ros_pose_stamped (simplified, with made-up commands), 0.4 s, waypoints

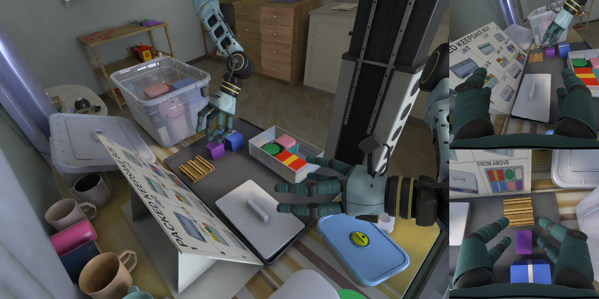R 412 -222 97, 64 -2 -76, -2 -100 0, 45, tips 19 -31 131, 19 31 131, -19 30 131, -19 -31 131. L 431 131 177, 31 -91 -28, -93 -24 -28, 112, tips 19 66 131, 19 -66 131, -19 -66 131, -19 66 131. Base. Camera 688 308 513, -40 -66 -63, -79 60 -12
right_pose: {position: {x: 0.4123, y: -0.2224, z: 0.0973}, orientation: {x: 0.939, y: -0.011, z: 0.343, w: 0.004}}
right_gripper: {position: 0.0451}
right_thumb: {thumb_x: 0.0186, thumb_y: -0.0308, thumb_z: 0.1307}
right_index: {index_x: 0.0186, index_y: 0.0306, index_z: 0.1309}
right_middle: {middle_x: -0.0186, middle_y: 0.0302, middle_z: 0.1308}
right_ring: {ring_x: -0.0186, ring_y: -0.0308, ring_z: 0.1309}
left_pose: {position: {x: 0.4308, y: 0.1309, z: 0.1774}, orientation: {x: 0.576, y: -0.553, z: 0.536, w: 0.274}}
left_gripper: {position: 0.1117}
left_thumb: {thumb_x: 0.0186, thumb_y: 0.0661, thumb_z: 0.1310}
left_index: {index_x: 0.0186, index_y: -0.0662, index_z: 0.1310}
left_middle: {middle_x: -0.0186, middle_y: -0.0662, middle_z: 0.1310}
left_ring: {ring_x: -0.0186, ring_y: 0.0661, ring_z: 0.1310}
base: {forward: 0.0000, left: 0.0000, turn_left: 0.000}

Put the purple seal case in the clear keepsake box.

right_pose: {position: {x: 0.4115, y: -0.2221, z: 0.0613}, orientation: {x: 0.939, y: -0.015, z: 0.343, w: 0.005}}
right_gripper: {position: 0.0452}
right_thumb: {thumb_x: 0.0182, thumb_y: -0.0304, thumb_z: 0.1311}
right_index: {index_x: 0.0186, index_y: 0.0310, index_z: 0.1312}
right_middle: {middle_x: -0.0186, middle_y: 0.0302, middle_z: 0.1309}
right_ring: {ring_x: -0.0186, ring_y: -0.0309, ring_z: 0.1308}
left_pose: {position: {x: 0.4310, y: 0.1311, z: 0.1774}, orientation: {x: 0.575, y: -0.553, z: 0.536, w: 0.274}}
